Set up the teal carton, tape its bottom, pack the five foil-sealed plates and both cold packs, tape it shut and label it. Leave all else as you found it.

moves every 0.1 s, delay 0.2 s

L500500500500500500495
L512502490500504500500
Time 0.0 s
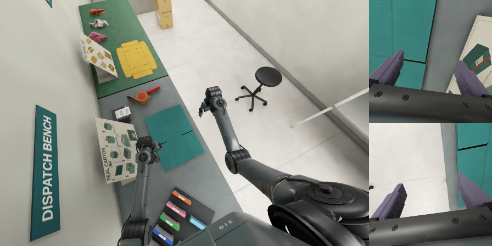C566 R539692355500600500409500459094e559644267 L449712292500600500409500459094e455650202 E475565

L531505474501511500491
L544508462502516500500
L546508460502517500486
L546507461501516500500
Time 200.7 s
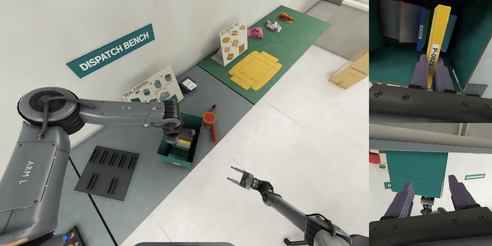C565 R573719264410507542461526412064e614633207 L487678301500600500472500404015e425572288 E500564

L498561498
L499557499
L499539500
L499519500
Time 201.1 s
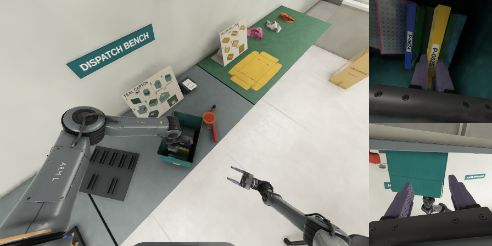C565 R573719264410507542461526412064e614633207 L486702300500600499472499404015e430589286 E500564

L498510500
L498511500501500500506
L498512499
hold
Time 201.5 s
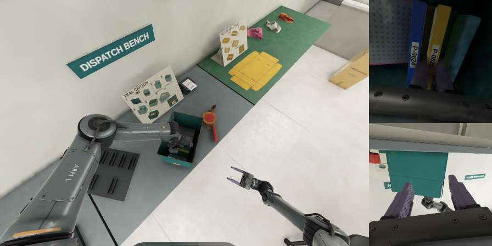C565 R573719264410507542461526412064e614633207 L486709300500600499472499404015e432592285 E500564

hold
hold
hold
hold
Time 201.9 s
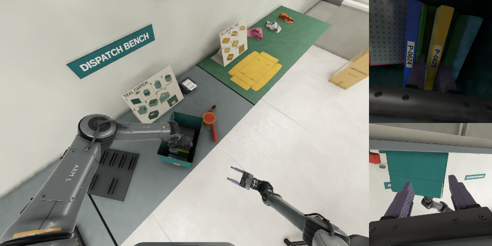C565 R573719264410507542461526412064e614633207 L486709300500600500472500404021e432592285 E500564

hold
hold
L498489497
L498467498500500500510
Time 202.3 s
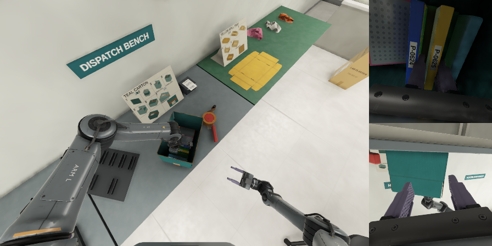C565 R573719264410507542461526412064e614633207 L486709300500600500472500404021e432592285 E500564

L501451504
L502448507500500500519
L503449505
L502450504500500500510
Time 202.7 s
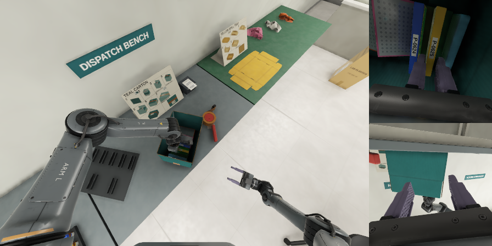C565 R573719264410507542461526412064e615633207 L486691301500600500472500404039e427580287 E500564

L502450505
L502453505
L502472503
L500492500
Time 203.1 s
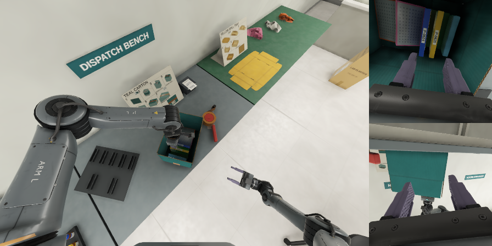C565 R573719264410507542461526412064e614633207 L487668303500600500472500404049e423567287 E500564

L500500499
hold
B501501499
B505506488
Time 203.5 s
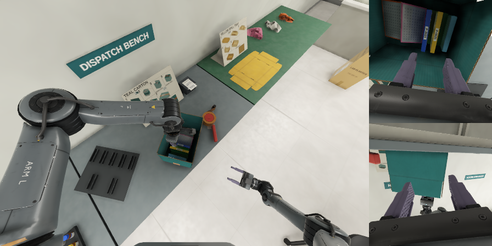C565 R573719264410507542461526412064e614633207 L487666303500600500472500404049e423566287 E500564

B511515471
B517523458
B518525455
B515520464
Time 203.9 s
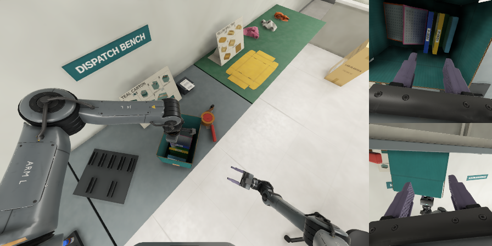C565 R573719263410507542461526412064e614633207 L488666303500600500472500404049e423566288 E500564

B507510482
hold
hold
hold
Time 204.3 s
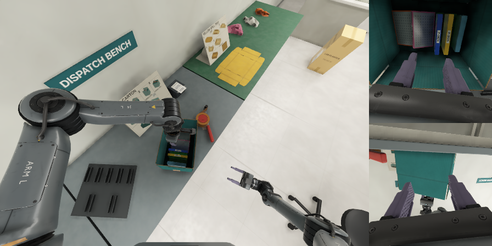C565 R573719264410507542461526412064e614633207 L487666303500600500472500404049e423566287 E500564

hold
hold
R489492506502494493496 L498499501500486500503
R479484511505489486491 L497499502500472500507
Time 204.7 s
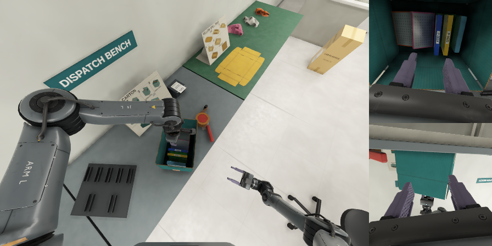C565 R573719264410507542461526412064e614633207 L488666303500600500472500404049e423566287 E500564

R479481514506488483500 L497498505500467500500
R478482510505487483486 L496499503500467500510
R479480509505487484500 L495499502500468500500
R481479510505487484495 L496499503500468500505e498494500
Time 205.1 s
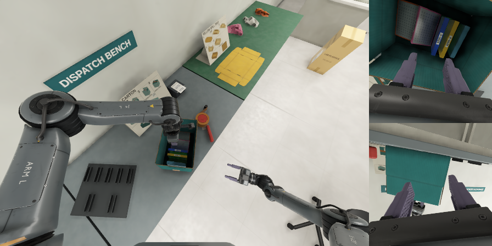C565 R563712269407525527484539409050e628616221 L486666304500600500518500402057e420569287 E500564

R481477511505486484500e509478514 L496499502500467500500e500493500
R481475512506486485495e509468519 L496498503500467500504
R482474510507486485500 L495500502500467500500e496503500
R483471513507486484495e504478516 L496499502500468500503e500495500
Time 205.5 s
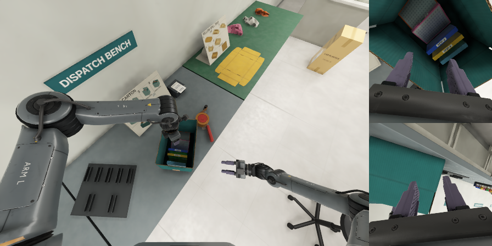C565 R555703273411545512512546412040e634601229 L484665306500600500564500423066e419569287 E500564

R483471513507486485500e502476515 L497498504500468500500e500495500
R483472510507486486495e499477520 L496499502500467500504
R483471514508487486500e497480520 L496499503500467500500e498499499
R483473513507487486495e498491510 L496498503500468500503e499494500
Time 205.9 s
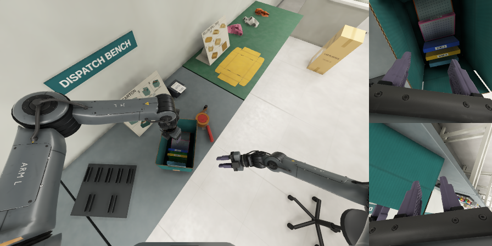C565 R548691278421562502537550422030e635590237 L483665307500600500590500457074e418568286 E500564

R483473513507487486500e491486523 L496498503500467500500e498498499
R482475512507487486495e486480532 L495499502500467500504e496502498
R481476513507487486500e492489519 L496499503500468500500e499497500
R479479511507488485495e478487534 L496499502500468500503e498496499
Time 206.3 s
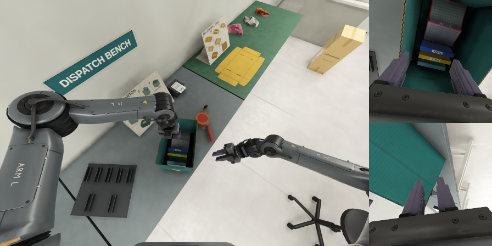C565 R541679284437578496562547437020e632583247 L481664308500600500600500507081e417567286 E500564

R477482510506488484500e470479543 L496499502500467500500e499494499
R477482513506488485495e464481543 L496498504500467500504e500494500
R475486510505488485500 L497498503500468500500e499500499
R474489509506488484497 L496499502499467500503
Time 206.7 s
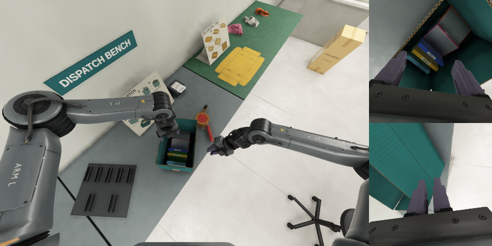C565 R530669290460592494584534457010e620576263 L479663309500600501581500559087e416564286 E500564

R472490509505488484500 L495499503500467500500e497500499
R471491510505489483495 L496499503500468500504e498492500
R470493509505489483500 L496498503500468500500
R471494508504489485500 L496499502500469500500
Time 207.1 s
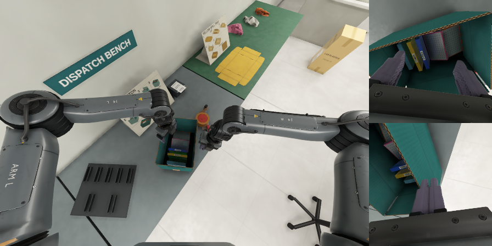C565 R518665294485599497596514476000e595570280 L477663311500600500542500591094e415564286 E500564

R483496504502493491500 L498500500500481500500
R495498501501498497500
L502500500
hold
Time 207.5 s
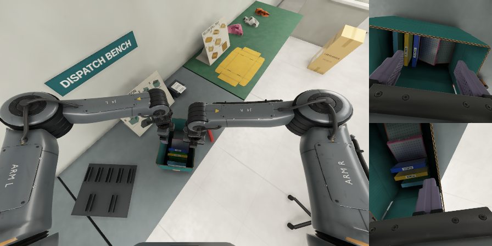C565 R510663296500600500599500486000e577566286 L476663311500600500514500599094e414566285 E500564

R499503500 L499503500500500500500
R496519501 L497518501
R495534500 L493534502
R503534498500501500500 L488534501500501500500
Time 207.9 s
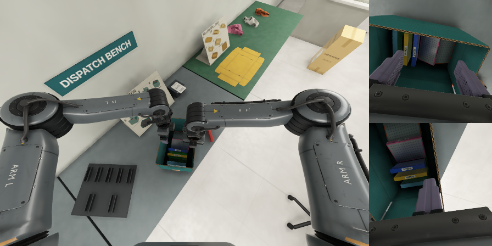C565 R510665296500600500599500486000e576568286 L476665311500600500514500599094e414568285 E500564

R513525498 L485524502
R522514498500500500500 L478514504e487503496
R527506496e524499495 L473507504
R526503496e522496495 L474503503
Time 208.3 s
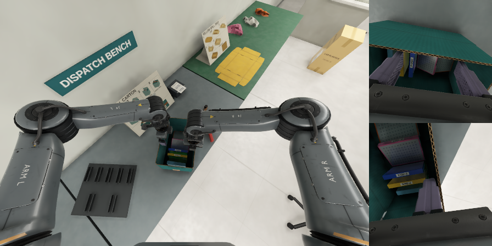C565 R513678296500600500599500485000e579575285 L470677312500600500515500599094e411574284 E500564

R522502497 L479502502
R513500499
R503499501 L499501500
R489498502 L512500498
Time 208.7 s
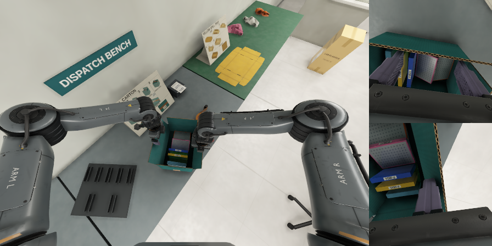C565 R522678294499600500599501486000e586574283 L461678314501600500514500599094e405572282 E500564

R480496503 L520497497
R482488502 L518488497
R488479502 L512479498
R493472502 L507472500
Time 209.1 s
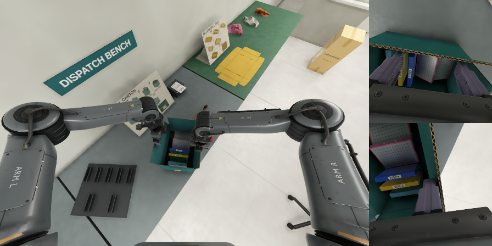C565 R516677295500600500599500486000e580573285 L467677313500600500514500599094e409572284 E500564

R494471498500500501500 L505471501
R484482486501500506500 L508482509
R473494473502500512500 L514494517
R468499468503500514500e507509498 L517500519
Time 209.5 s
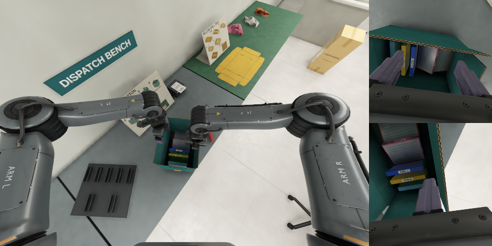C565 R512665295498600501599502486000e581568285 L470665313500600500515500599094e410567284 E500564

R467499468503500515500 L517500520e524499507
R467499468503499515500 L516499521e526499505
R467499467503499515500 L517499521e525500506
R467498467502500515500 L517500521e526502505
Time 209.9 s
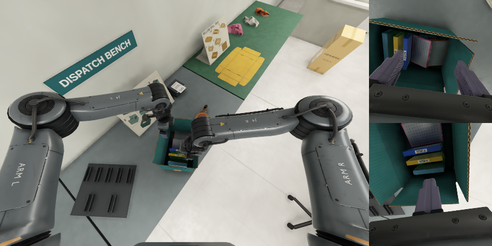C565 R498665281477597505596524486000e583573284 L477665322500600500515500599094e421567287 E500564

R467498468502500515500 L516500521e527501504
R468498468503499515500 L516500520
R470498470503499514500 L515499519
R482499481501500509500 L510500512
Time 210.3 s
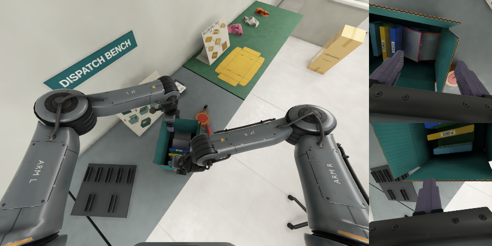C565 R483664267456589509589545489000e583583283 L485665331500600500515500599094e434567289 E500564

R494499494
hold
hold
hold
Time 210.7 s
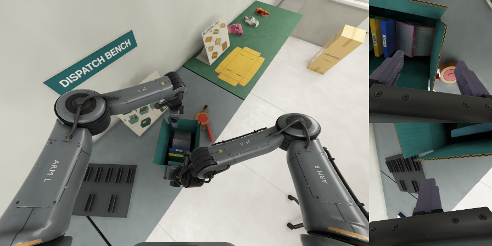C565 R477663260446584510583554490000e582588282 L488665335500600500515500599094e438568289 E500564

L500499500
hold
hold
hold
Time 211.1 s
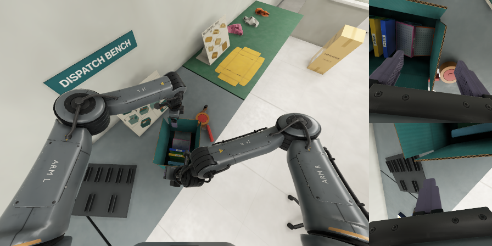C565 R477663260446584510583554490000e582588282 L488664335500600500515500599094e438568289 E500564

R505511499 L503510499
R509521498 L505521498
R507527497 L504528497500499500500
R501530499501499500500 L501529499
R499531499e501517494 L500529500
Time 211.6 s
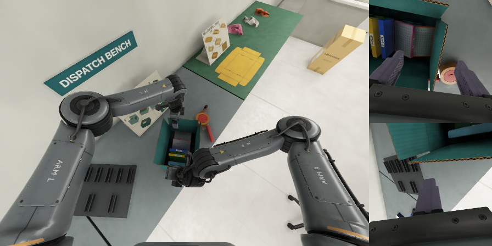C565 R479671259447584510583554490000e585593280 L490672335500600500514500599094e440573288 E500564

R501528501 L500527498
R502516511 L499516489
R503505521 L497505478
R502502527 L496500476
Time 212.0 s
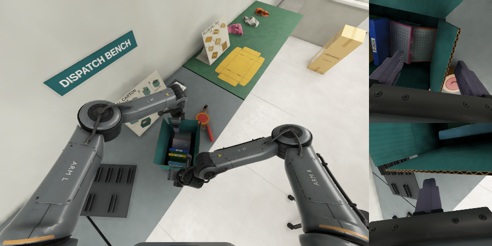C565 R479682261447584510584554491000e586599277 L489683332500600500514500599094e441579288 E500564

R503505526 L497502476
R503510524 L497506474
R503515523 L497510473e488502499
R503519519 L496513474
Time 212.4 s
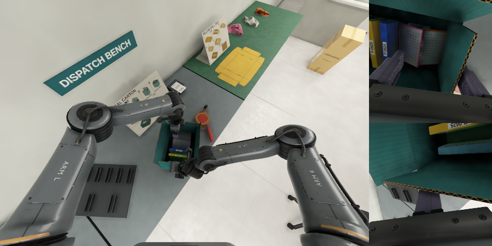C565 R480684270446584510583554491000e588598277 L488684323500600501513499599094e432580288 E500564

R503521514 L496516474
R502523508e495509498 L497516476
R502523504e494509498 L498513480
R502516501 L498508487
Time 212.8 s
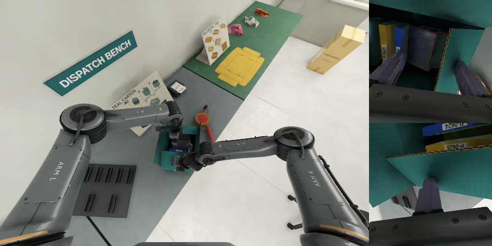C565 R481693278446584510583555491000e587601276 L487690313500600502513498599094e428582287 E500564

L499505493
hold
L499502498
L499502497
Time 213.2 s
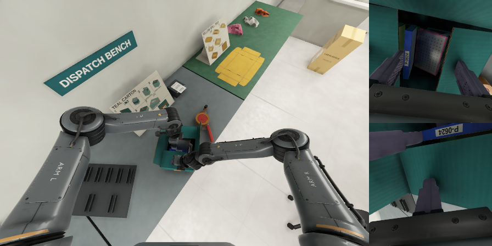C565 R481696278446583510583555491000e587602276 L486691310500600502514498599094e428584286 E500564

L498506493
L497510488498501500500
L497509487
L498506490499501501500
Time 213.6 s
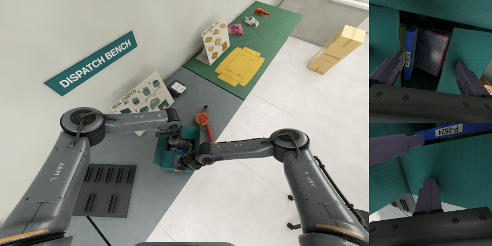C565 R481696278446583510583555491000e587602276 L486694307501600501514499599094e427585286 E500564

L499507494
R503501499 L500509496
R511480498499500497500
R521457497499500494500
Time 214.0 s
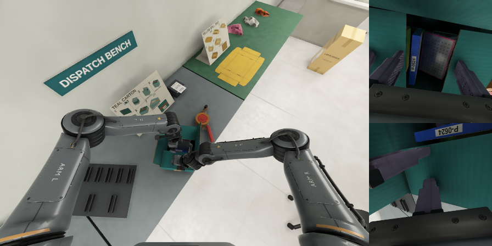C565 R482694278446584510583555491000e587602276 L485696305500600501515499599094e427586286 E500564

R524445497499501492500e511456511
R526446497498501489500
R534453504497500487500
R543464512497500487500
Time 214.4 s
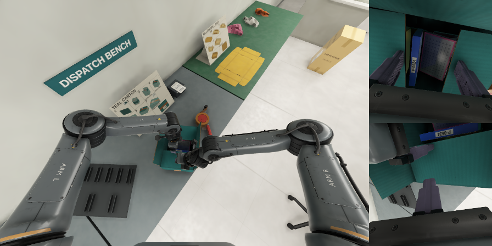C565 R493672277458590508590543489000e592585280 L485696305500600501515499599094e427586286 E500564

R550479521497501487500
R555491528497501487500
R556497531497501488500e520479491
R553502530497501490500e516484491
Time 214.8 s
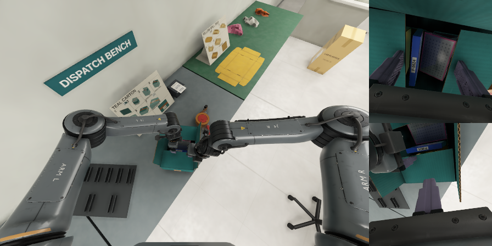C565 R516664288475597504596525486000e600571278 L485696305500600501515499599094e427586286 E500564

R539520526498500494500
R523536520
R510528510500500499500
R503510503
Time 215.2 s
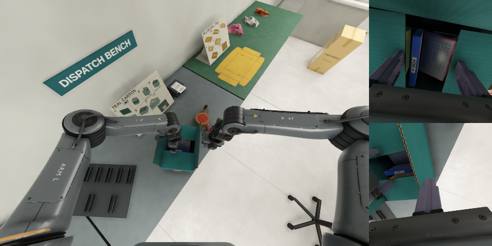C565 R530671298482598502597518486000e605571275 L485695305500600501515500599094e427586286 E500564

hold
hold
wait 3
R499499499
hold
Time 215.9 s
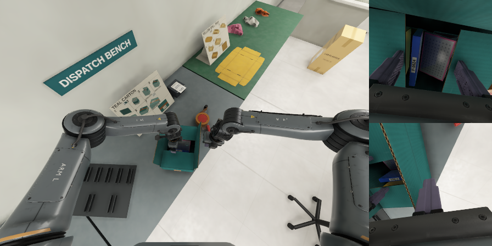C565 R531674298483599502597517485000e605572275 L485695305500600501515500599094e427586286 E500564

R500500499
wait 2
R487500501
R474499503
R469502504500499502500
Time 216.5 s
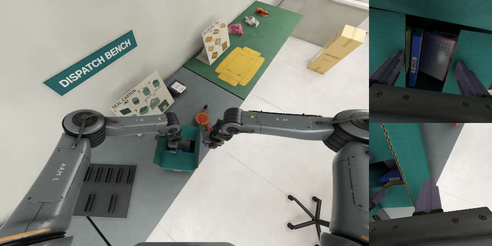C565 R528674299483599502597517485000e603572276 L485696305500600501515500599094e426586286 E500564

R471506504501499503500
R473512503501500506500e486512505
R474518503501500510500e495517500
R478523502502500513500e504522495
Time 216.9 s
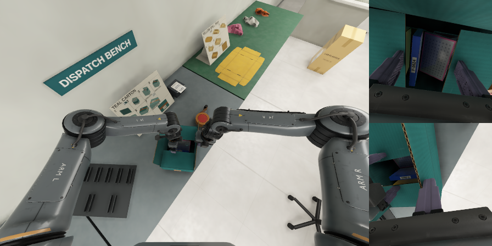C565 R516676301478598503597522486000e595576280 L485696305500600500515500599094e427586286 E500564

R480527501502501515500
R479526501502500515500
R479524501502500514500
R486526500501500509500
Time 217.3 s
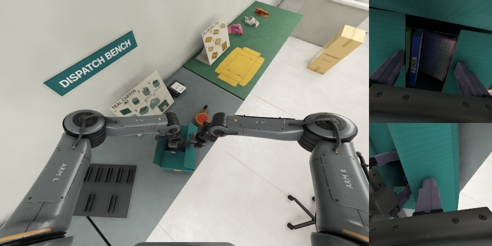C565 R506685302458591506590542487000e597586277 L485696305500600500515500599094e427586286 E500564

R493526499500500504500
R497518498
R500509498
R500504498500500500500
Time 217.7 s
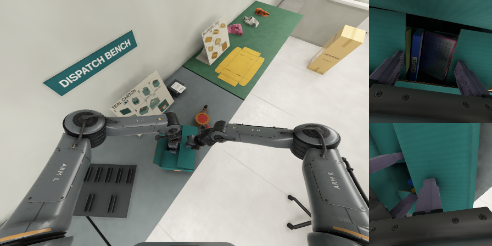C565 R502694303451587507586550488000e596594275 L485696305500600500515500599094e427587286 E500564

hold
L500497500
L500475500
L499450500e489469504
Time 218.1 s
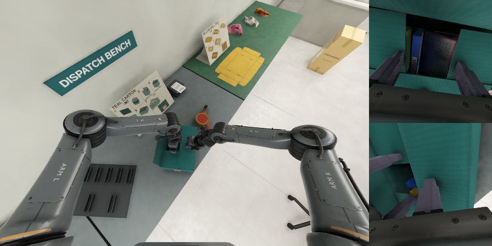C565 R502694303451587507586550488000e596594275 L486696305500600500515500599094e427586286 E500564

L498440500e487462503
L496441498e486464501
L482452493499500498500e469471494
L465465488499500495500
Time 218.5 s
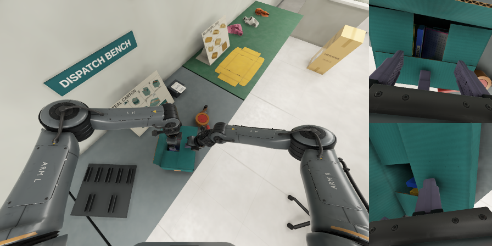C565 R502693303450587507586550488000e596593275 L484669305501600501515499599094e421571287 E500564

L452481485498500493500
L447496482498500491500
L445504481498500491500
L450512482498500491500
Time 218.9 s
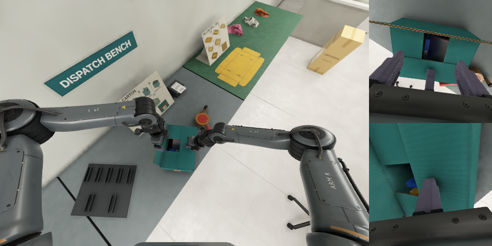C565 R502695303451587507586550488000e596594275 L466663299510599499515500599094e394568277 E500564

L470530487499500490500e465516469
L493545492499499491500e487522486
L515531495499499495500
L529508495
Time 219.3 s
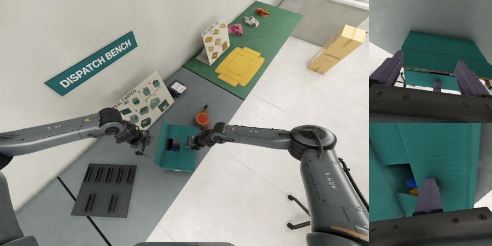C565 R502694303451587507586550488000e596594275 L453674293524597497514500599094e378574264 E500564

L536500496
L536504495
L536510495500501497500
L535515494499501494500
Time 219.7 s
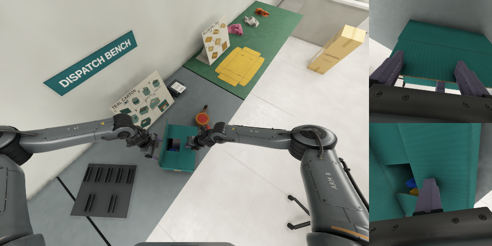C565 R502694303451587507586550488000e596594275 L468678291526597497514500599094e386578271 E500564

L532521494499500491500e513518505
L531525494498500489500e508522500
L528525495498498486500e502526494
L524521496499494485500
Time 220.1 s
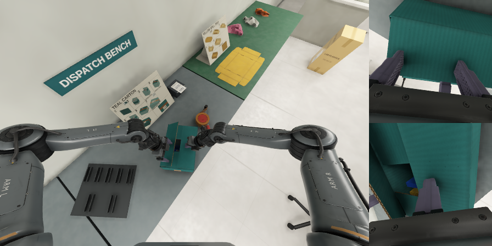C565 R502694303451587507586550488000e596594275 L480686290536593495514500599094e392586273 E500564

L518514497500485489500
L515507497500478493500
L512504497500475496500
L510504498501476497500
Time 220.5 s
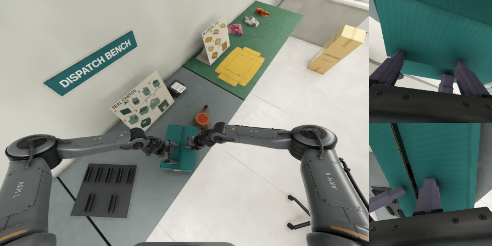C565 R502694303451587507586550488000e596594275 L488692288550586505490500599094e389596268 E500564

L506507499501484498500
L502509499
L499508498
L499506498
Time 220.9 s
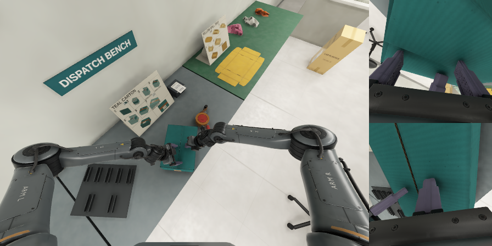C565 R502694303451587507586550488000e596594275 L491694288550585516471499596094e388601264 E500564

hold
hold
R516484496
R533468495500500500510
R544469500501499498507
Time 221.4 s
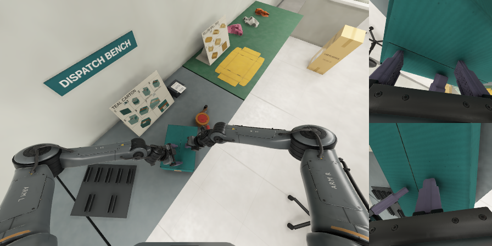C565 R503693302451587507586550488000e599592274 L491693288551585515471500596094e388601264 E500564

R544482506502497495518e526475489
R539503523506493490500e503482502
R532520541510490485528
R529526550514488485500
